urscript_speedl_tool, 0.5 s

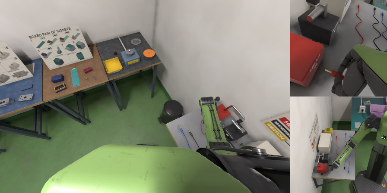R 442 782 247, 16 94 30, 35 23 -91, 1, tips 19 34 106, 19 56 108, 6 45 63, -10 43 56. Base. Camera 823, 0 87 49, 100 0 0

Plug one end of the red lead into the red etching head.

speedl(in_tool([0.021, 0.014, 0.023, 0.05, -0.01, -0.12]), a=5)
rq_move(255)
set_thumb([0.000, 0.000, 0.000])
set_index([0.000, 0.000, 0.000])
set_middle([0.000, 0.000, 0.000])
set_ring([0.000, 0.000, 0.000])
set_base([0.000, 0.000, 0.000])
